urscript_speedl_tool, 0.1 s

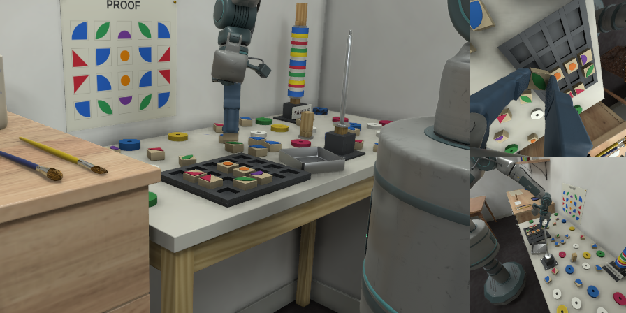R 1 253 1103, 0 96 -29, 1 -29 -96, 32. Base. Camera 348, 1 28 96, 100 -4 0

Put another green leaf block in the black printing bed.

speedl(in_tool([0.087, 0.090, 0.028, 0.01, 0.18, -0.69]), a=5)
rq_move(255)
set_base([0.000, 0.000, 0.00])
